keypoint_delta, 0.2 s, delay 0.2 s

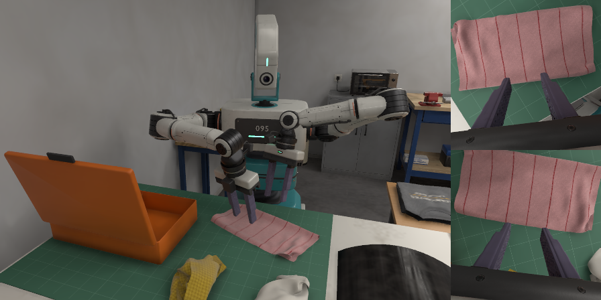R 51 529 869, 17 97 19, 74 0 -68, 52. L 163 530 992, -17 97 -19, -73 0 68, 52. Base. Camera 629, 0 34 94, 100 1 0

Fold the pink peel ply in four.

R500500499497500504504500498 L500501500497499503504499497 B500500500
